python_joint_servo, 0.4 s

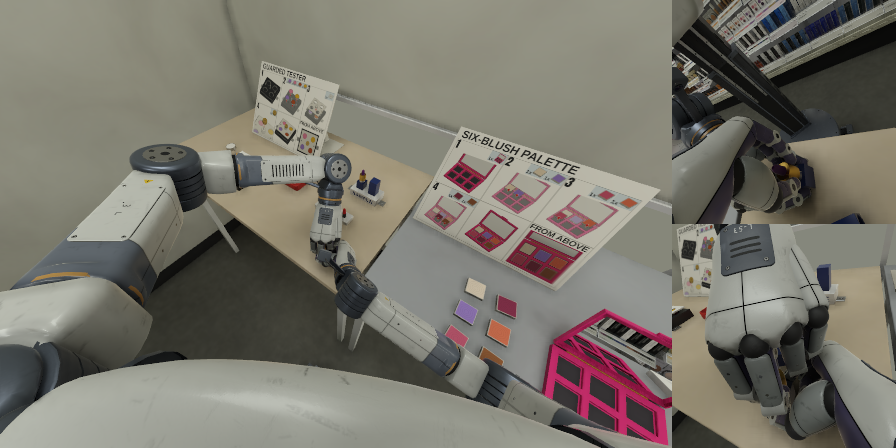R joints 17 14 -63 111 -20 -64 111, 453 102 17, 27 69 -67, 93 -37 0, 13, tips 16 28 124, 16 65 125, 7 45 62, -10 43 56, -22 42 51. L joints 80 24 -99 82 114 -96 -124, 454 104 55, 0 0 -100, 100 -3 0, 15, tips 17 -32 124, 24 -61 125, 5 -62 125, -10 -42 56, -22 -42 51. Torso joints 739. Base. Head 9 52. Camera 124 11 593, 61 9 -79, 15 -99 0
right.servo_j([0.290, 0.249, -1.101, 1.938, -0.343, -1.114, 1.937])
right.gripper.move(0.013)
right.move_thumb(0.016, 0.028, 0.124)
right.move_index(0.016, 0.065, 0.125)
right.move_middle(0.007, 0.045, 0.062)
right.move_ring(-0.010, 0.043, 0.056)
right.move_little(-0.022, 0.042, 0.051)
left.servo_j([1.398, 0.413, -1.729, 1.428, 1.981, -1.683, -2.165])
left.gripper.move(0.015)
left.move_thumb(0.017, -0.032, 0.124)
left.move_index(0.024, -0.061, 0.125)
left.move_middle(0.005, -0.062, 0.125)
left.move_ring(-0.010, -0.042, 0.056)
left.move_little(-0.022, -0.042, 0.051)
torso.move(0.739)
base.move(0.000, 0.000, 0.000)
head.move(0.154, 0.908)

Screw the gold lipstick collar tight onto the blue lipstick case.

right.servo_j([0.291, 0.250, -1.101, 1.936, -0.340, -1.110, 1.937])
right.gripper.move(0.000)
right.move_thumb(0.016, 0.042, 0.120)
right.move_index(0.017, 0.052, 0.121)
right.move_little(-0.021, 0.041, 0.051)
left.servo_j([1.351, 0.629, -1.665, 1.575, 2.050, -1.311, -1.597])
left.gripper.move(0.019)
left.move_thumb(0.018, -0.030, 0.123)
left.move_index(0.024, -0.064, 0.125)
left.move_middle(0.005, -0.065, 0.125)
